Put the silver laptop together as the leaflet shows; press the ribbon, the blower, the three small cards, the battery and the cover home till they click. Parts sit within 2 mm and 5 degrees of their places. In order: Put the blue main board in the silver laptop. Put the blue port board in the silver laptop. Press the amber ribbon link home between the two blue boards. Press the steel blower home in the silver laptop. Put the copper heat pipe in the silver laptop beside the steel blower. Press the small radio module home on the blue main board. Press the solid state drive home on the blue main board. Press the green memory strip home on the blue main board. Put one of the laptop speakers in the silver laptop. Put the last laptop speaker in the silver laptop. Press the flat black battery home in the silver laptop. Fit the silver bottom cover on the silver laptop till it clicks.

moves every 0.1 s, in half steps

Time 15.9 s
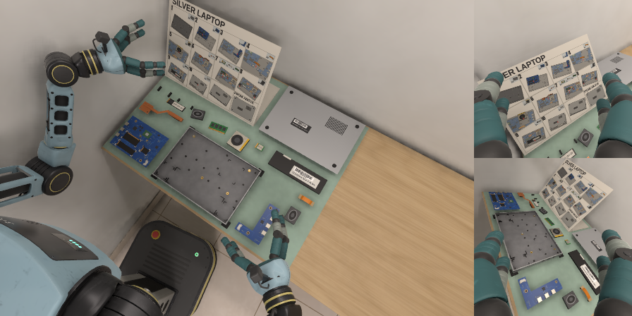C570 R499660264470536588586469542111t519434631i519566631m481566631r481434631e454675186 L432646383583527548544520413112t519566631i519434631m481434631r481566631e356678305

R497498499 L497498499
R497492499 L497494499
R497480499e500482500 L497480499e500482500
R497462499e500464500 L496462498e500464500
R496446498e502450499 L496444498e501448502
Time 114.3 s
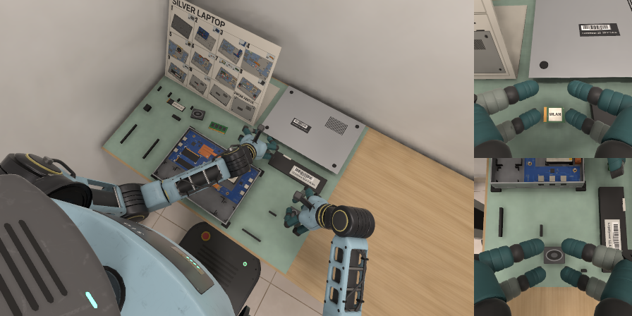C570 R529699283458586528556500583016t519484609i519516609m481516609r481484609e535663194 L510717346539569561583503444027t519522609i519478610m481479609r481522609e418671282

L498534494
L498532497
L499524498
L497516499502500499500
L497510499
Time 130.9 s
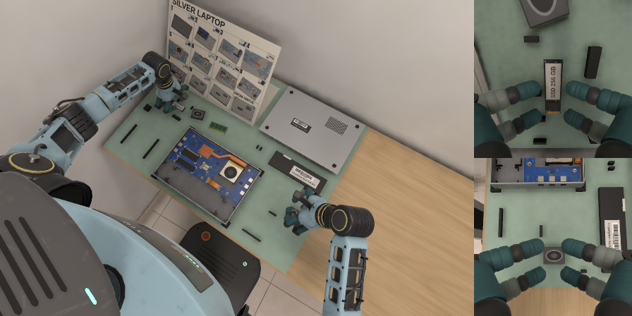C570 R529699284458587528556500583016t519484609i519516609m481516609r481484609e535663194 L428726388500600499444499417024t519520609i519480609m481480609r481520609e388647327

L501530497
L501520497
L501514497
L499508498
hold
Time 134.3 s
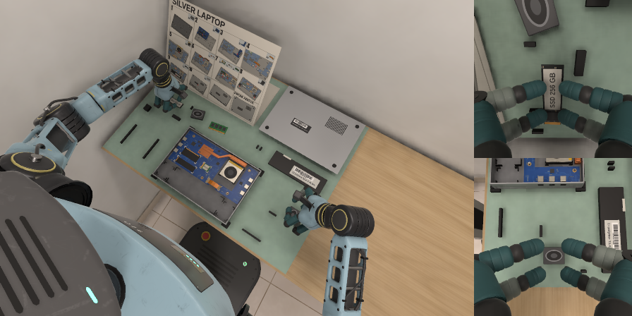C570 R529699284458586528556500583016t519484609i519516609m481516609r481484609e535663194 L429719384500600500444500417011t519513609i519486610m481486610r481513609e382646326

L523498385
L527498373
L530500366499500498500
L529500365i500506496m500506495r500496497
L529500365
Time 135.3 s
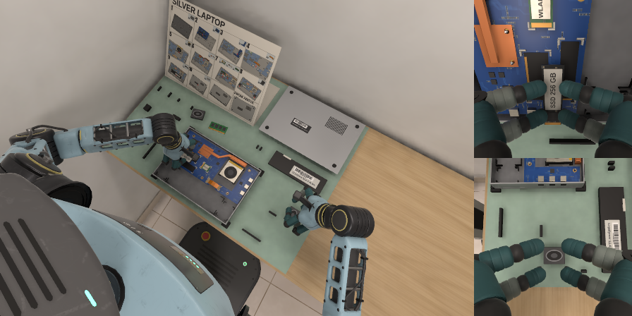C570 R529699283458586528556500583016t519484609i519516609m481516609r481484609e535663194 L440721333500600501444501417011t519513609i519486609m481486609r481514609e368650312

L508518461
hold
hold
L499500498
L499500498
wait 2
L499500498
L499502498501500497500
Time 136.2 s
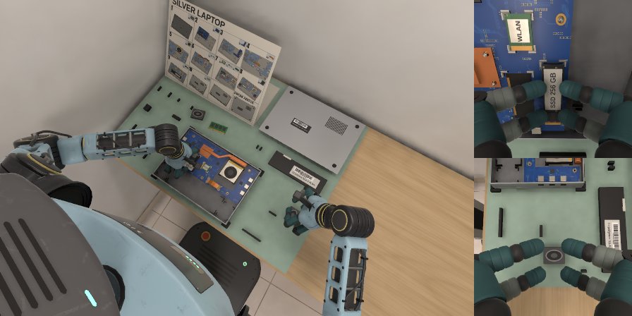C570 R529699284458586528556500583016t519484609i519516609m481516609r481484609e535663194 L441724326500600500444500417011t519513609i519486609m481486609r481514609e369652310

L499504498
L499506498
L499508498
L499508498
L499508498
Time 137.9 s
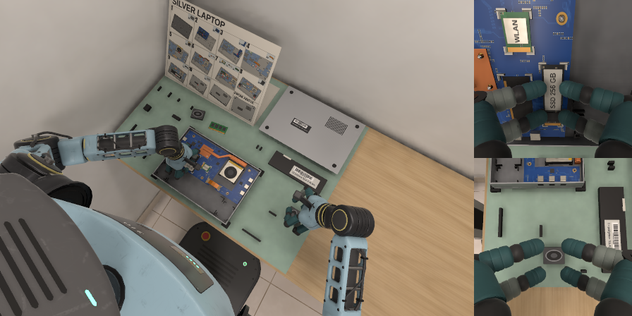C570 R529699284458586528556500583016t519484609i519516609m481516609r481484609e535663195 L441727326501600500444501417011t519513609i519486609m481486609r481514609e369652309

Lt500498499i500504497m500504498r500497499
Lt500499500i500501499m500501499r500499500
Lt500501500i500499500m500499500r500501500
Lt500504500i500497500m500497500r500504500
Li500497500m500497500
hold
Lr500501500
L499496498i500499500
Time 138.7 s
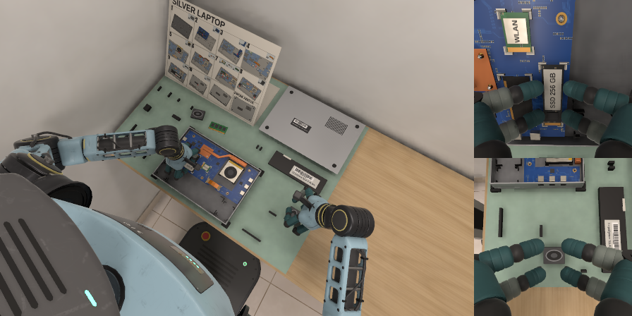C570 R529699284458586528556500583016t519484609i519516609m481516609r481484609e535663194 L441726326502600500444501417018t519517609i519483609m481483609r481517609e369652309

L499490498
L499476498
L499462498
L499456498
L499460498
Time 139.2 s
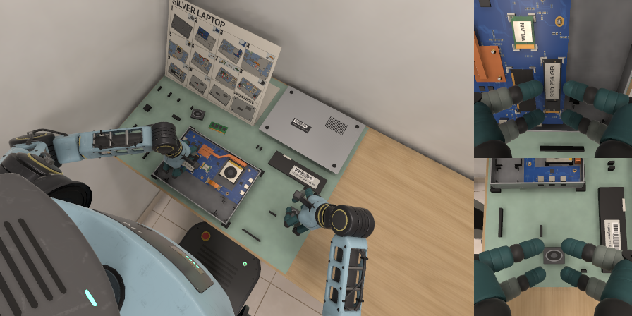C570 R529699284458586528556500583016t519484609i519516609m481516609r481484609e535663194 L441720326502600500444501417019t519517609i519482609m481483609r481517609e367650310

L500474500
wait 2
L499498498
hold
Lm500499501r500500501
Lt500506507i500495507m500494507r500506507
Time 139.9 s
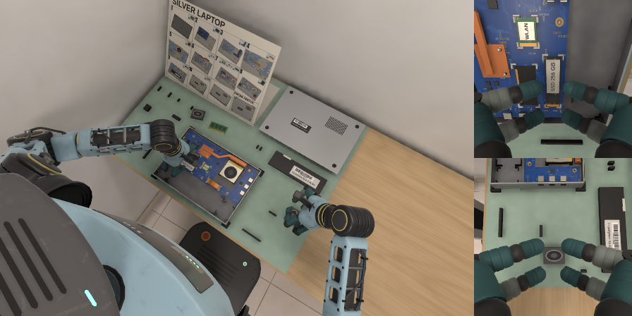C570 R529699284458586528556500583016t519484609i519516609m481516609r481484609e535663194 L441718326502600500444501417019t519518609i519482609m481483609r481518609e367649311

Lt500519518i500480518m500479519r500520519
Lt500536522i500463522m500462522r500538522
Lt500540515i500461516m500461516r500539516
Lt500527505i500468506m500468506r500532506
Lt500515499r500517500
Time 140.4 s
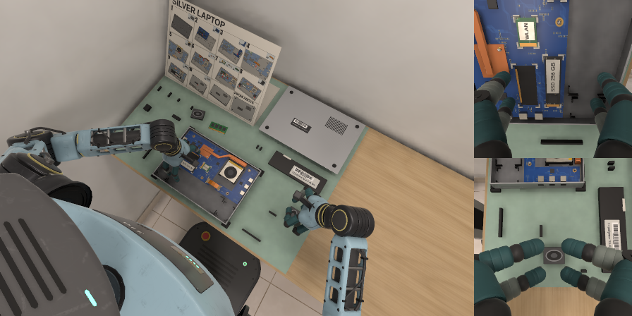C570 R529699284458586528556500583016t519484609i519516609m481516609r481484609e535663194 L441718326502600500444501417107t519562632i519439632m481439632r481561632e367649311

Lm500492499
hold
L499496498t500495500i500505500m500505500r500495500
L500484500500502500500t500488500i500512500m500512500r500489500
L502470503498506501500
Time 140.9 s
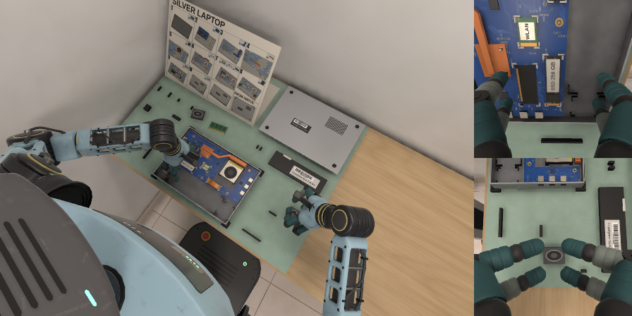C570 R529699284458586528556500583016t519484609i519516609m481516609r481484609e535663194 L441716327502600500443501418100t519557632i519442632m481441632r481558632e367649311

L511462514497518499500t500489499i500510499m500510499r500490499
L522464526494534499500t500489499i500510499m500510499r500490499
L534476542492552498500t500488500i500511500m500510500r500490500
L543488556489566498500t500494500i500512500m500511500r500489500
L549496561489574498500t500494500i500505500m500505500r500496500
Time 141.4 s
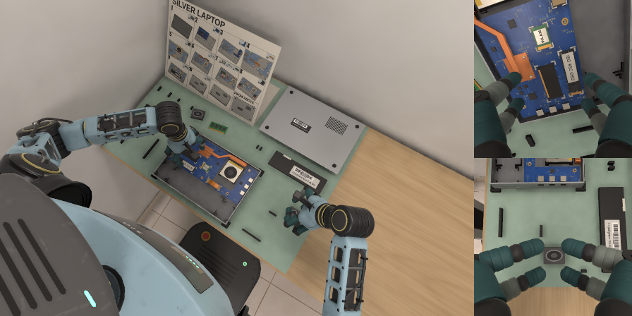C570 R529699284458587528556500583016t519484609i519516609m481516609r481484609e535663194 L448711334501600494419497441070t519543631i519457631m481456631r481544631e372649317

L550498563489578498500t500496500i500504500m500504500r500496500
L550498563491578497500i500503500m500504500r500496500
L550496563490578495500t500497500i500506500m500506500r500495500
L550498563490578495500t500490499i500517498m500517498r500484498
L550500563490578495500t500496500i500506500m500505500r500495500
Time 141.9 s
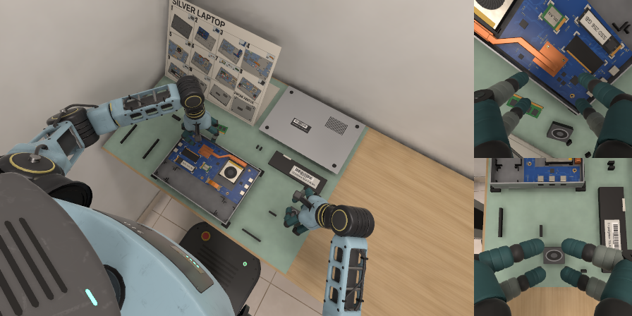C570 R529699284458587528556500583016t519484609i519516609m481516609r481484609e535663194 L459711348497599485400497496051t519534631i519467631m481467631r481534631e388649325

L549510561491574497500t500502500i500497500m500498500r500502500
L546518556491570497500
L535516544493556497500r500505500
L524508530496540498500
L511502514
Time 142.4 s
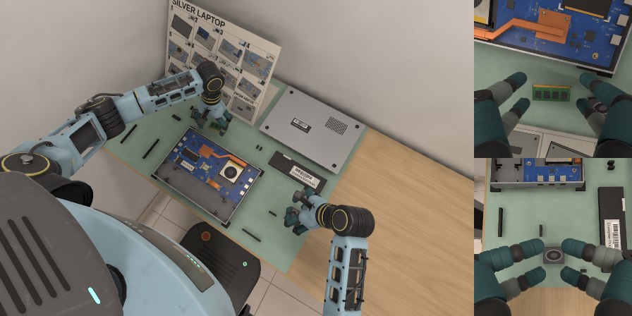C570 R529699284458586528556500583016t519484609i519516609m481516609r481484609e535663194 L467714358492598480408500538061t519539631i519461631m481462631r481539631e406647331

hold
L500498500502502499500
hold
hold
L499506498
L499512498
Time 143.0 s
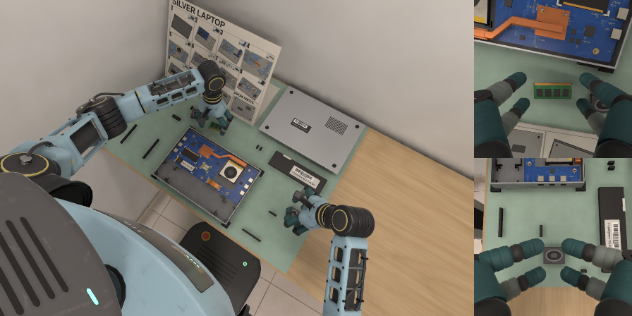C570 R529699284458586528556500583016t519484609i519516609m481516609r481484609e535663194 L467714359492598481408500540061t519539631i519461631m481462631r481539631e407647331

L498524497
L499532498
L499536498
L499534498
L499526498
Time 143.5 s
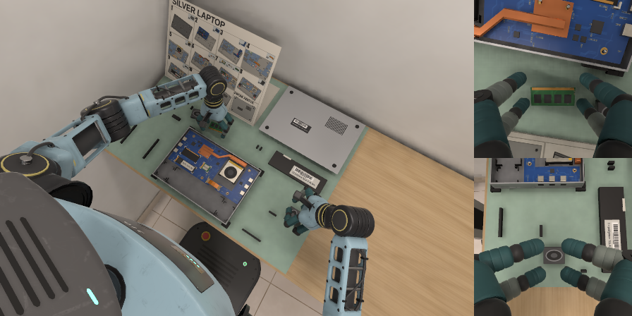C570 R529699284458586528556500583016t519484609i519516609m481516609r481484609e535663194 L467721359492598481408500540061t519539631i519461631m481462631r481539631e409648329

L499518498
L499512498
L499510498
hold
hold
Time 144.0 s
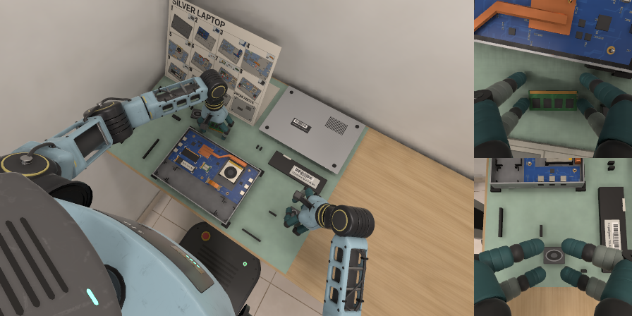C570 R529699283458586528556500583016t519484609i519516609m481516609r481484609e535663194 L468724359492598481408500540061t519539631i519461631m481462631r481539631e410649329

Lm500499500
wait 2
Lt500495500i500505500m500505500r500495500
hold
Lt500495500i500505500
Lt500495500i500505500m500505500r500495500
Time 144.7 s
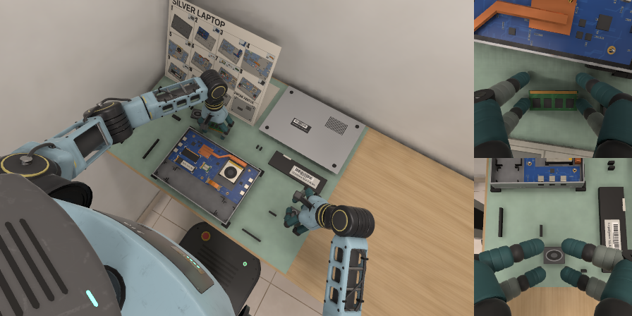C570 R529699283458586528556500583016t519484609i519516609m481516609r481484609e535663194 L468724359492598481408500540052t519534631i519466631m481463631r481538631e410649329

Lt500495500i500505500m500505500r500495500
Lt500495500i500505500m500501500r500499500
Lt500495500i500505500m500499500
Lt500495500i500505500m500499500
Lt500495500i500505500m500500499
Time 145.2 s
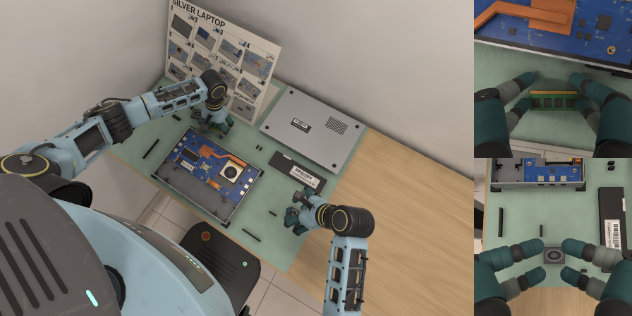C570 R529699283458586528556500583016t519484609i519516609m481516609r481484609e535663194 L468724359492598481408500540037t519526631i519472631m481463631r481537631e410649329

Lt500495500i500505500m500501500
Lt500495500i500505500m500501500r500501500
Lt500495500i500505500m500500501
Lt500496500i500505500
Lt500496500i500505500
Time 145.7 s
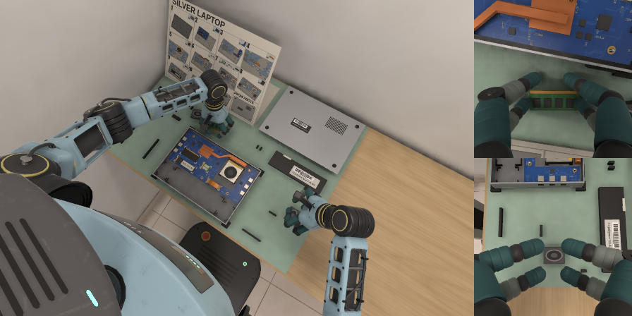C570 R529699283458586528556500583016t519484609i519516609m481516609r481484609e535663194 L468724359492598481408500540023t519519631i519479631m481463631r481537631e410649329

Lt500496500i500505500
Lt500496500i500505500
Lt500496500i500505500
Lt500496500i500505500
Lt500496500i500505500
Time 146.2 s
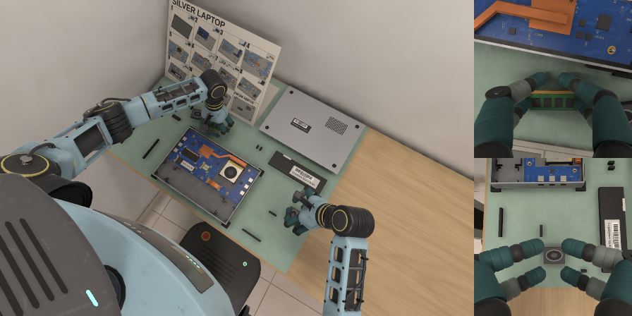C570 R529699283458586528556500583016t519484609i519516609m481516609r481484609e535663194 L468724359492598481408500540010t519513631i519486631m481463631r481537631e410649329

Lt500496500i500505500
Lt500496500i500505500
Lt500496500i500505500
Lt500495500i500505500
Lt500495500i500505500
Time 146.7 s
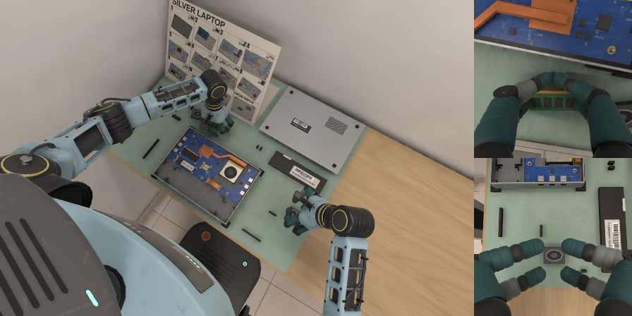C570 R529699283458586528556500583016t519484609i519516609m481516609r481484609e535663194 L468724359492598481408500540000t519507631i519493631m481463631r481537631e410649329

Lt500498499i500505498m500506499r500493500
Lt500494497i500511495m500513498r500487499
Lt500492496i500514493m500517498r500483498
Lm500514498
Lt500492496i500513493r500486498
hold
hold
hold
Li500513494
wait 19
L499500498
L499498498
L498492497
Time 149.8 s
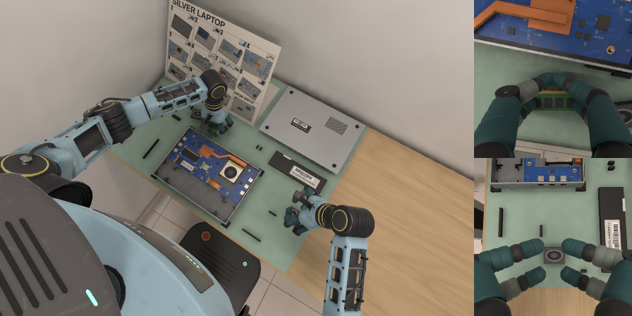C570 R529699283458586528556500583016t519484609i519516609m481516609r481484609e535663194 L468724359492598481408500540000t519506630i519494631m481470631r481533631e410649329

L498480497
L498466497
L499454498
L499454498
L499464498
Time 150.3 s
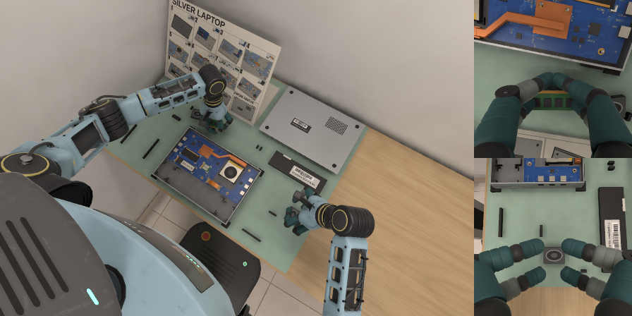C570 R529699283458586528556500583016t519484609i519516609m481516609r481484609e535663194 L467717359492598481408500540000t519506630i519494631m481469631r481532631e408648330

L499478498
hold
hold
hold
L499498498
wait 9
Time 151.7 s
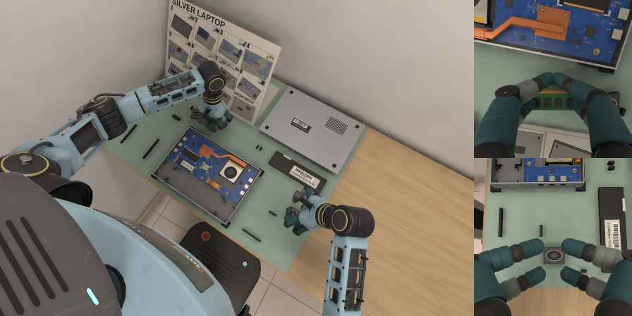C570 R529699284458586528556500583016t519484609i519516609m481516609r481484609e535663194 L467714359492598481408500540000t519506630i519494631m481469631r481532631e407647331

L496494498500494500500
L495488496500486500500
L490490492500468500500
L487494487500450500500
L482498483500434500500
